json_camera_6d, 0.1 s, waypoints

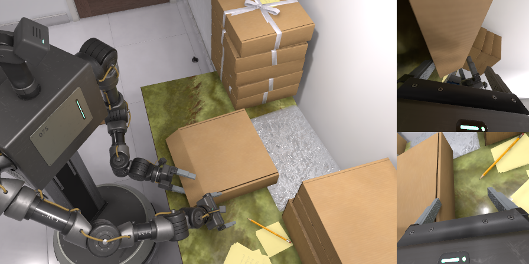R 102 292 1497, 62 1 79, 42 84 -34, 110. L -33 207 1557, 96 28 1, 19 -61 -77, 110. Camera 1491, -2 -56 -83
{"right": {"position": [0.102, 0.292, 1.497], "rotation": [0.665, -0.537, -0.519, 0.419, 0.843, -0.336], "gripper": 0.110}, "left": {"position": [-0.033, 0.207, 1.557], "rotation": [0.212, -0.739, 0.640, 0.190, -0.611, -0.769], "gripper": 0.110}}

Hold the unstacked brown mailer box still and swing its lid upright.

{"right": {"position": [0.101, 0.302, 1.508], "rotation": [0.661, -0.572, -0.485, 0.426, 0.819, -0.385], "gripper": 0.110}, "left": {"position": [-0.042, 0.199, 1.538], "rotation": [0.227, -0.743, 0.630, 0.191, -0.600, -0.777], "gripper": 0.105}}
